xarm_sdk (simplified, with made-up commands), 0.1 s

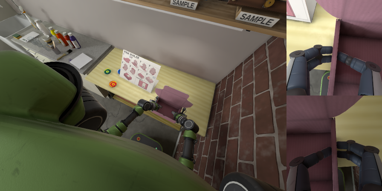R 464 -137 69, 59 -4 -81, 0 -100 4, 4, tips 0 -11 128, 12 11 130, -12 10 130. L 464 84 69, 59 5 -81, 0 -100 -6, 5, tips 0 12 127, 12 -10 129, -12 -10 129. Base. Camera 88 28 916, 42 21 -89, 45 -90 0
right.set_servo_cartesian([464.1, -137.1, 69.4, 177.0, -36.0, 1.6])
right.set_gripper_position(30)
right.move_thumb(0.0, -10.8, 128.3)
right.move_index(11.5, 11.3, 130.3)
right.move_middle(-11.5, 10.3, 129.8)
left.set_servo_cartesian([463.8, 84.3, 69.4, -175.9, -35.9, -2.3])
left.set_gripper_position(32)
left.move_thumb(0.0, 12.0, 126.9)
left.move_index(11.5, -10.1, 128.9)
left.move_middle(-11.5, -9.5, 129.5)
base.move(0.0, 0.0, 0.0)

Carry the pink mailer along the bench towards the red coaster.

right.set_servo_cartesian([462.9, -140.4, 68.9, 176.6, -35.9, 1.7])
right.set_gripper_position(0)
right.move_thumb(0.0, -2.4, 122.9)
right.move_index(11.5, 3.6, 126.3)
right.move_middle(-11.5, 3.3, 126.7)
left.set_servo_cartesian([462.0, 80.7, 69.1, -176.3, -35.8, -2.2])
left.set_gripper_position(0)
left.move_thumb(0.0, 5.8, 123.4)
left.move_index(11.5, -5.5, 126.9)
left.move_middle(-11.5, -2.2, 125.9)
base.move(-0.1, 0.0, 0.0)
